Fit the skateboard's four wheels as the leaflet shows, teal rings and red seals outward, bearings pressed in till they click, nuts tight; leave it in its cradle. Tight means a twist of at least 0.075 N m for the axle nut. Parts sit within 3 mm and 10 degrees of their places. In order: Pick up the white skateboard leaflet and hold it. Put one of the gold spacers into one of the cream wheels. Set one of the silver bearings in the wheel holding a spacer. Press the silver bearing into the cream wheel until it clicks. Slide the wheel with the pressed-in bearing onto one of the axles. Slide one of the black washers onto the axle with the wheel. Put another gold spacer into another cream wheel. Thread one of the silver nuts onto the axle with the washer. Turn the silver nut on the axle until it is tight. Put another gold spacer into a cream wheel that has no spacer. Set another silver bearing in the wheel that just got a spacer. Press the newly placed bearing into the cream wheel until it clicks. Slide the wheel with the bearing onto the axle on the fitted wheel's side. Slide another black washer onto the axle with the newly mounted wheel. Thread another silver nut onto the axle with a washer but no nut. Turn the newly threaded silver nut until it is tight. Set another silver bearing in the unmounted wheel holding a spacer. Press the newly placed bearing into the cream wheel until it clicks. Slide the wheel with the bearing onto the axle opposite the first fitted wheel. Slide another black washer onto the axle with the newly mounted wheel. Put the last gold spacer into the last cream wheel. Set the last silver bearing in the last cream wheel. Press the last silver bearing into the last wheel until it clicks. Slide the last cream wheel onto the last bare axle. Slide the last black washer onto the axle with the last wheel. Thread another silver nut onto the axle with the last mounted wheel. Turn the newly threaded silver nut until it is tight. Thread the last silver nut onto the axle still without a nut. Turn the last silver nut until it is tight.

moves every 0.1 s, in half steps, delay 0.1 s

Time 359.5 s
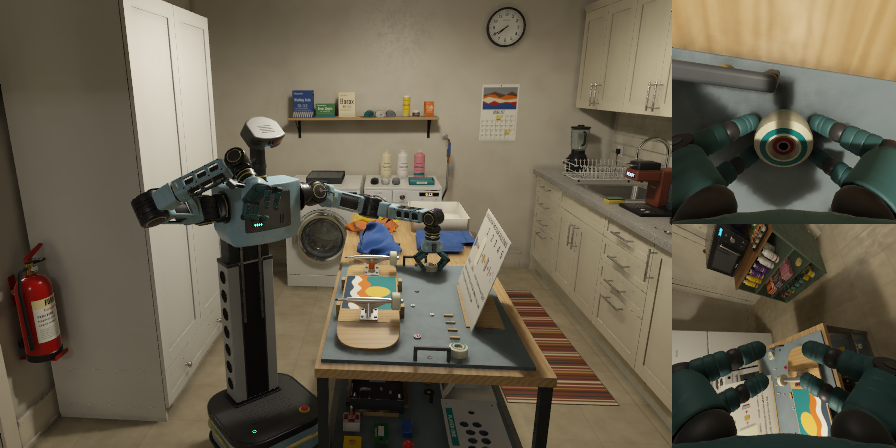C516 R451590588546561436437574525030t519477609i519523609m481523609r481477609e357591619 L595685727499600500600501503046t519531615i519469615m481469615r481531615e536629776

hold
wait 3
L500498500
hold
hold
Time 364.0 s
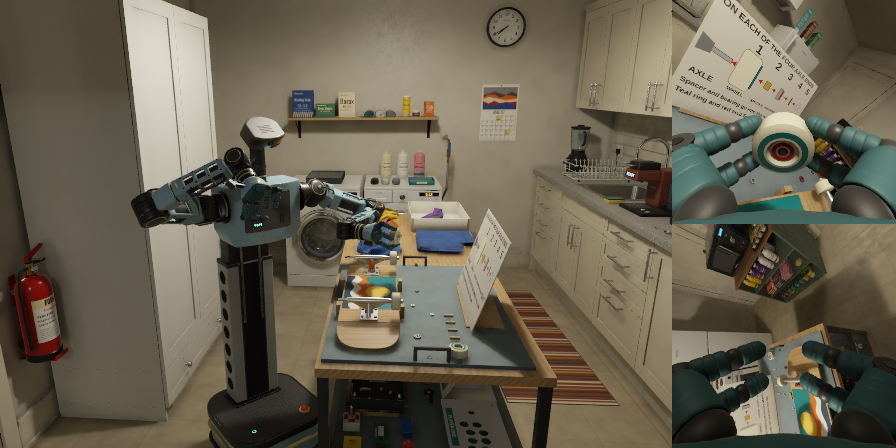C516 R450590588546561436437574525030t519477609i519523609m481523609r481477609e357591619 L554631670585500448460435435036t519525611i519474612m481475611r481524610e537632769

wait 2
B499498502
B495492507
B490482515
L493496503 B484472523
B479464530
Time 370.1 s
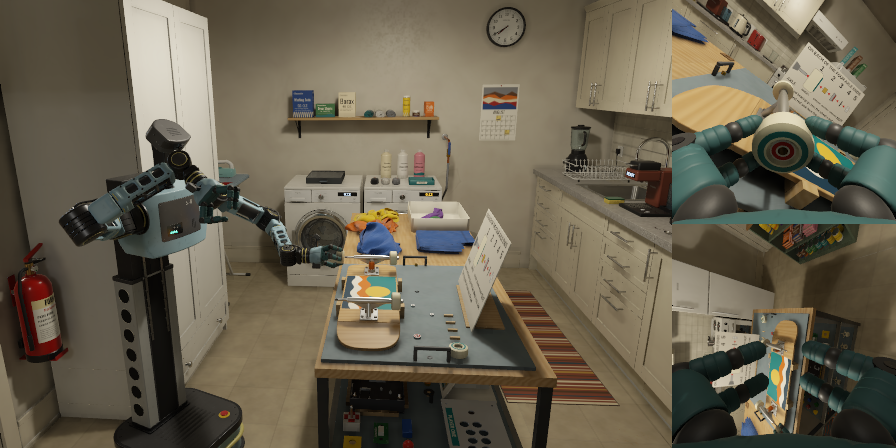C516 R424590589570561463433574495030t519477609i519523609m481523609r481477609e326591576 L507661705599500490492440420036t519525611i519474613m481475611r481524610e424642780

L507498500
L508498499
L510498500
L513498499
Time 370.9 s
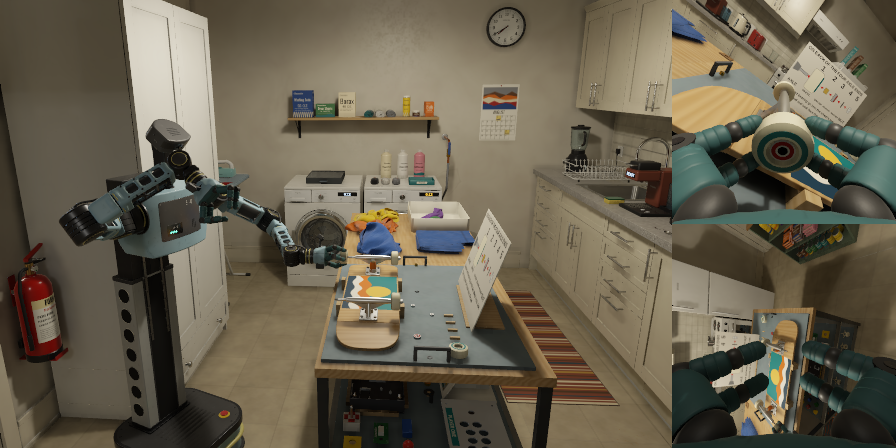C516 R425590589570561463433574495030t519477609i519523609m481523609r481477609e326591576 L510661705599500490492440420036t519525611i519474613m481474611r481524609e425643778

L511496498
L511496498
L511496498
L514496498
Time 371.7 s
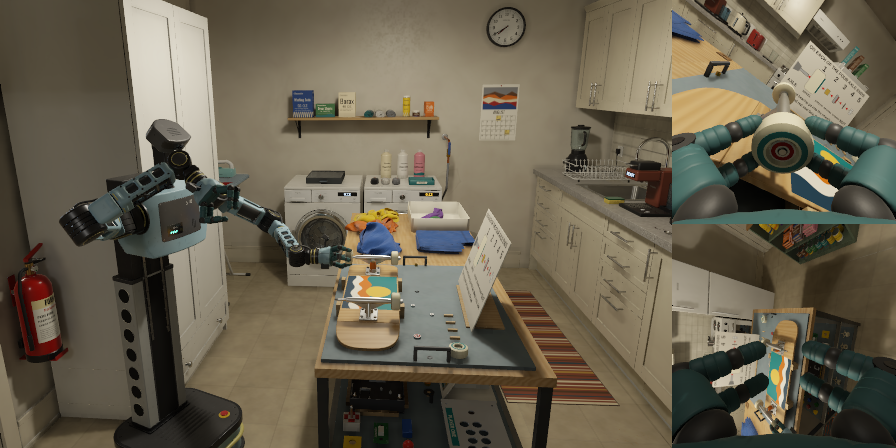C516 R424590589570561463433574495030t519477609i519523609m481523609r481477609e326591576 L515661704599500490492440420036t519525611i519474613m481474611r481524609e426643776

L508496499
Li500514493
hold
hold
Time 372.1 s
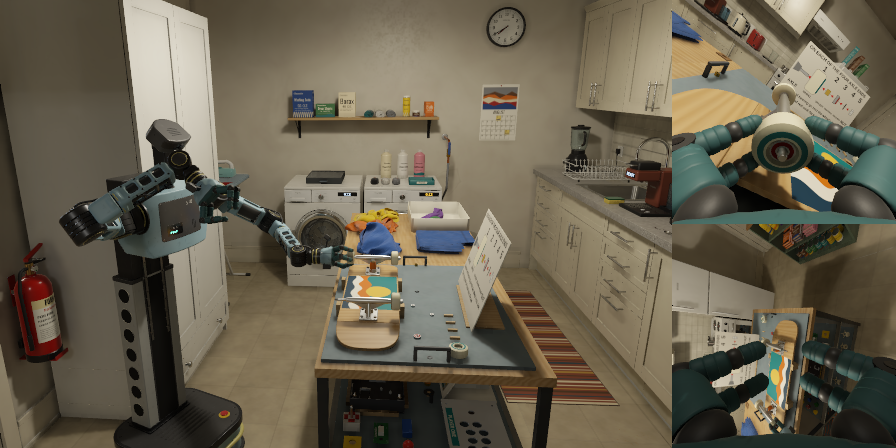C516 R424590589570561463433574495030t519477609i519523609m481523609r481477609e326591576 L517661704599500490492440420036t519525611i519474613m481474611r481524609e426643775

hold
Lt500497499i500507497m500508497r500493497
L499498502t500501500i500500501m500501500r500499500
Lt500501501i500497502m500499501r500502500
Lt500504504i500494506m500497503r500502502
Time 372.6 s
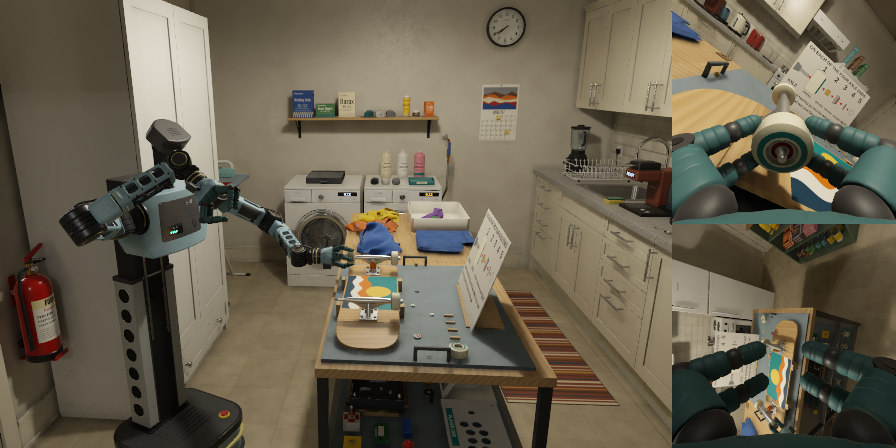C516 R424590589570561463433574495030t519477609i519523609m481523609r481477609e326591576 L517661704599500490492440420039t519526611i519472614m481473612r481525610e426643775

L497498500t500508507i500491508m500494506r500510507
L494498501t500509506i500490507m500493506r500510508
L484498501t500504502i500498500m500494505r500508506
L472500505i500502497m500498501r500503502
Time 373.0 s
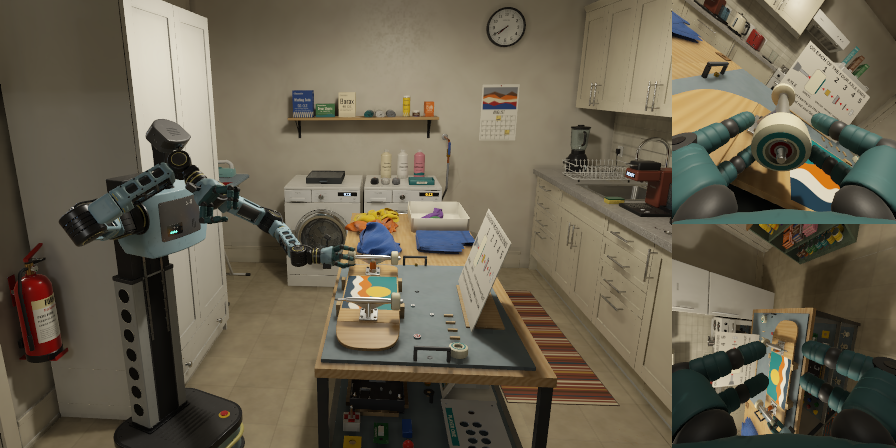C516 R424590589570561463433574495030t519477609i519523609m481523609r481477609e326591576 L516661704599500490492440420056t519535618i519463621m481466618r481534617e426643775

L458500504
L448500507
L449500505m500501499
L459498505r500499499
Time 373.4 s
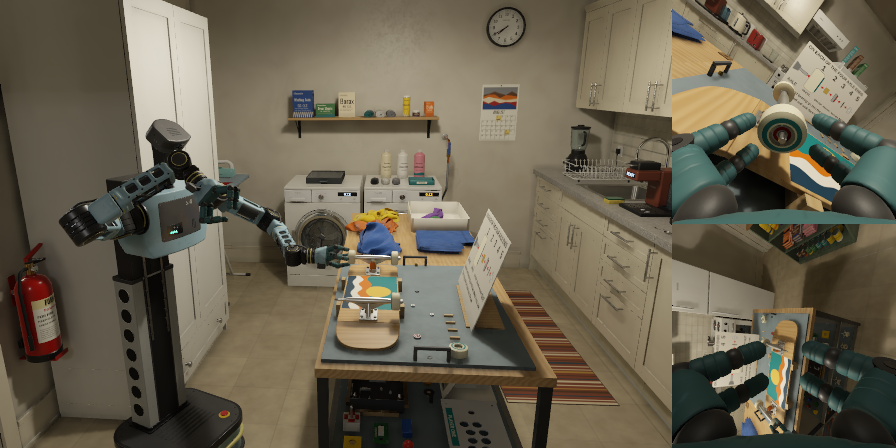C516 R424590589570561463433574495030t519477609i519523609m481523609r481477609e326591576 L509661705599500489492440420051t519534617i519466617m481466617r481534617e424643779

L475498504
L487498501
hold
hold
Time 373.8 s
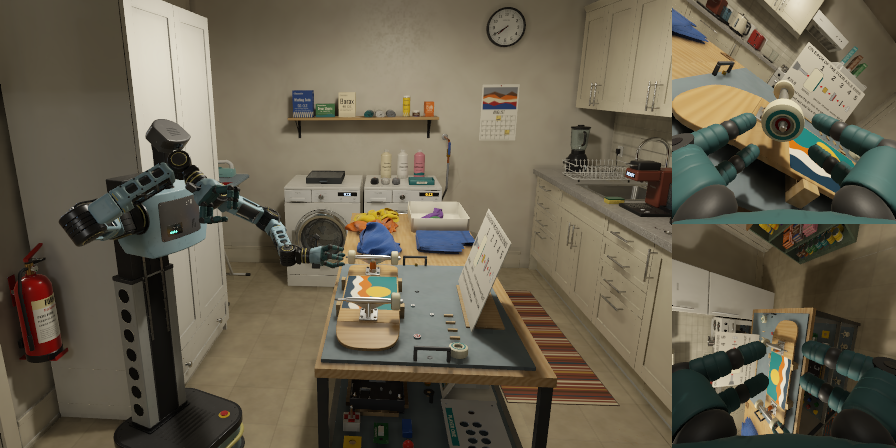C516 R424590589570561463433574495030t519477609i519523609m481523609r481477609e326591576 L506661705599500489492440420051t519534617i519466617m481467617r481533616e424642780

L497480500t500494495i500506495m500506495r500494495
L497460500t500490492i500510492m500510492r500490493
L497430500t500490493i500510493m500510493r500490494
L499410502t500492496i500508495m500509496r500491496
L497398500t500500499i500501499m500501499r500499499
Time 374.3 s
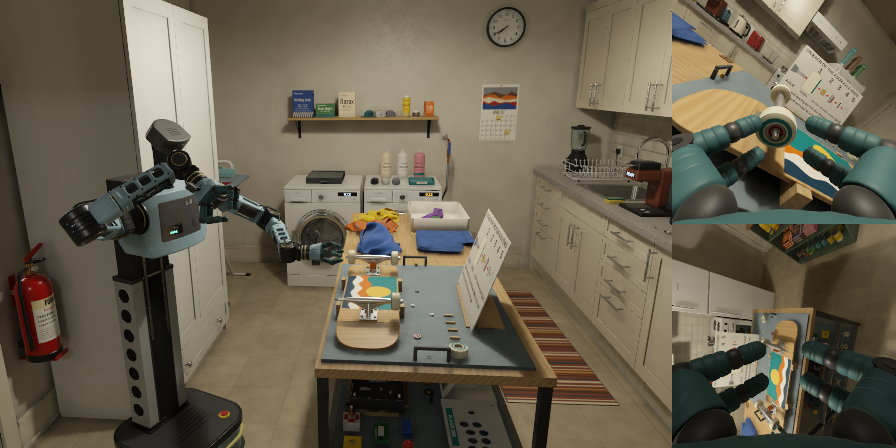C516 R424590589570561463433574495030t519477609i519523609m481523609r481477609e326591576 L506654705599500490492440420033t519524610i519475611m481475610r481524611e425640781

L499396502t500495497i500506496m500507496r500493496
L497414500t500498499i500503498m500503498r500497498
L499434502t500495498i500508496m500508496r500492496
L498460499t500501501i500499501m500499501r500501501
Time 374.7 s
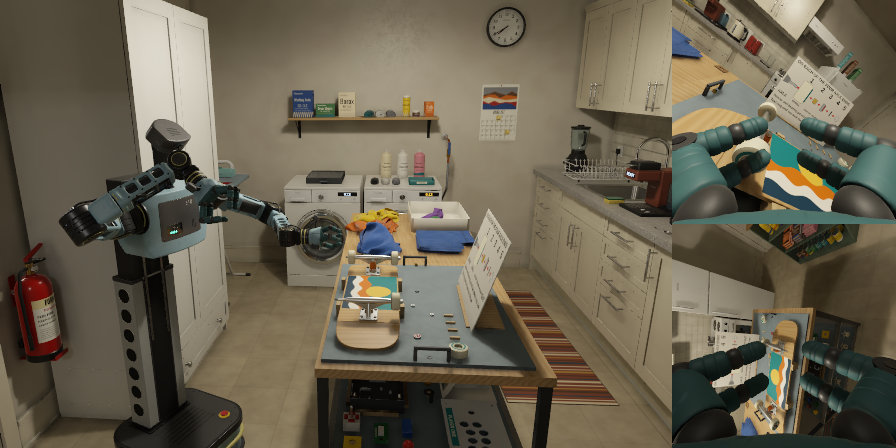C516 R424590589570561463433574495030t519477609i519523609m481523609r481477609e326591576 L506639705599501490492440420024t519520608i519480608m481481608r481519608e426635783

Lt500500502i500499502m500499502
Li500498502r500503502
L499498502t500500501
hold
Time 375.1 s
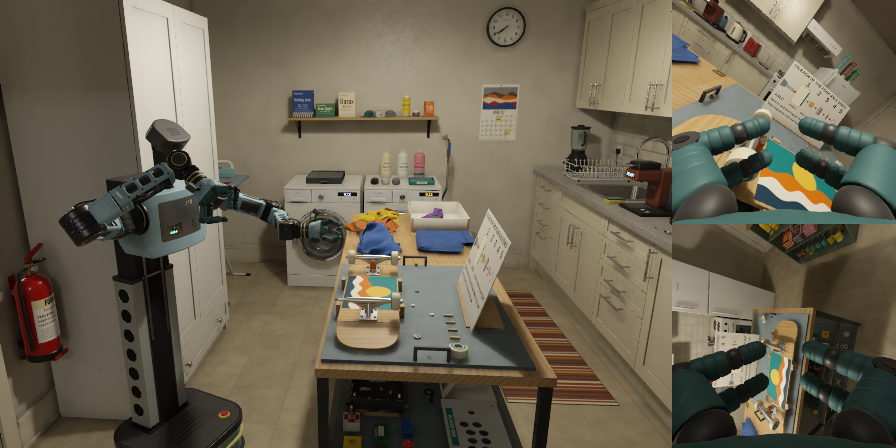C516 R424590589570561463433574495030t519477609i519523609m481523609r481477609e326591576 L506635705599500490492440420024t519520610i519480609m481480609r481520609e427634783

hold
B502500500
B508502500
B517504499
B526505499
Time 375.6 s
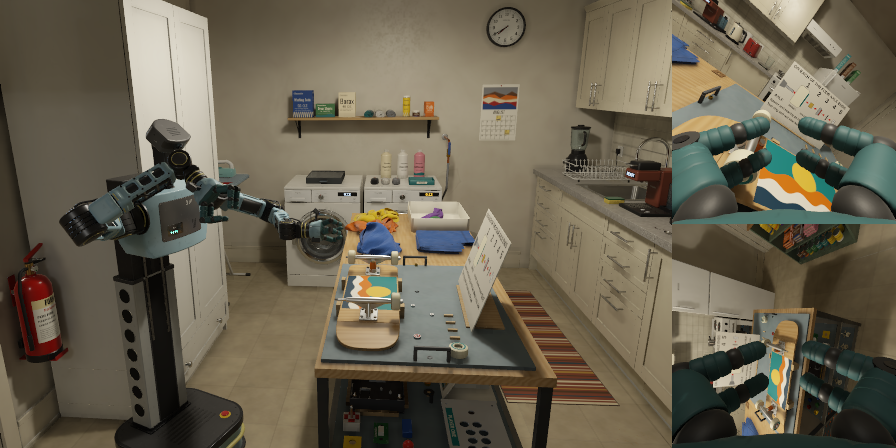C516 R425589589570561463433574495030t519477609i519523609m481523609r481477609e328591576 L507634704599500490492440420024t519520609i519480609m481480609r481520609e428634783

B534507499
B541509499
B548510499
B553510499
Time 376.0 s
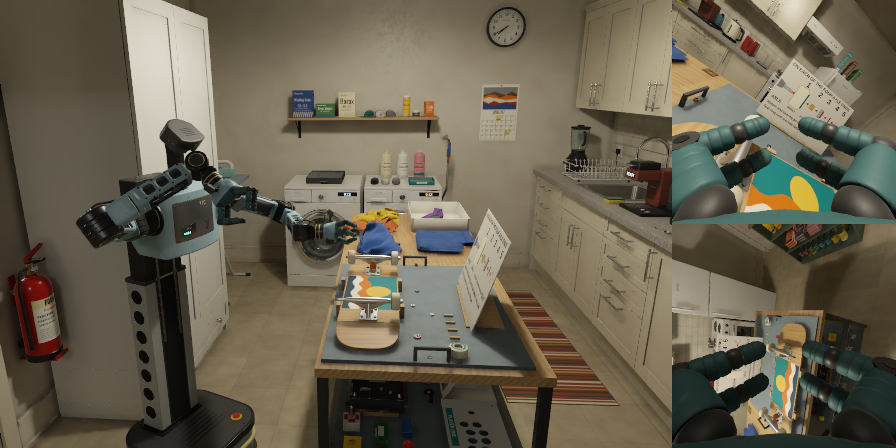C516 R440590584570561463433574495030t519477609i519523609m481523609r481477609e340591572 L522635699599500489491440420024t519520609i519480609m481480609r481520609e441634779

B557511498
B559512498
B560512498
B559512498
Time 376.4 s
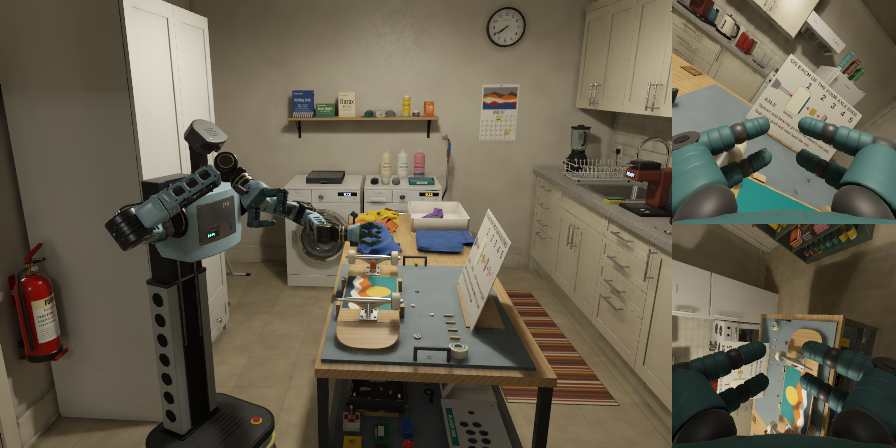C516 R466590576569561462433574495030t519477609i519523609m481523609r481477609e368591564 L549635690599500489491440420024t519520609i519480609m481480609r481520609e469634770

B557512498
B554511499
B549510499
B542509499
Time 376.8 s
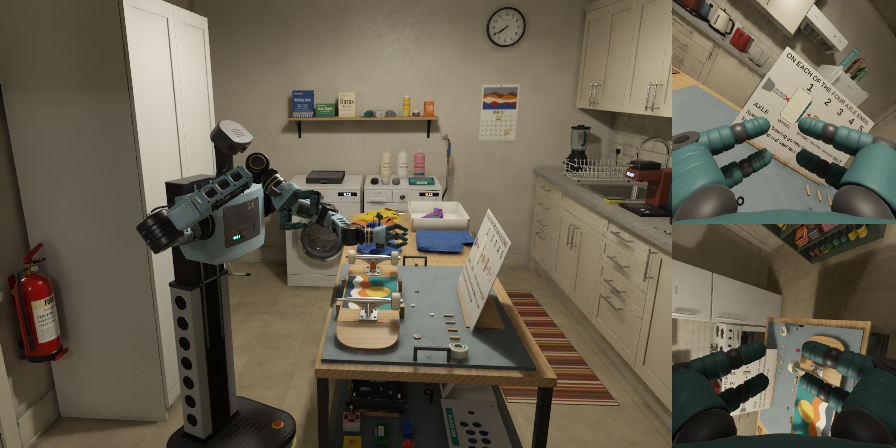C516 R485590569569561462433574496030t519477609i519523609m481523609r481477609e384591559 L568635684599500488491440421024t519520609i519480609m481480609r481520609e487634764

B535507499
B527505499
B519504499
B509502499
